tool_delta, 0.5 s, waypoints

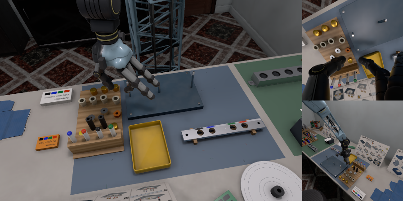R -137 475 465, -1 100 -6, 96 -1 -28, 37, tips 0 -32 176, 30 125 157, 0 28 178, -30 125 157. Base. Camera 620, -4 77 64, 100 6 0

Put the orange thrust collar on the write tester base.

R481474604502500535499t500501500i500501500m500500500r500501500 B500500500
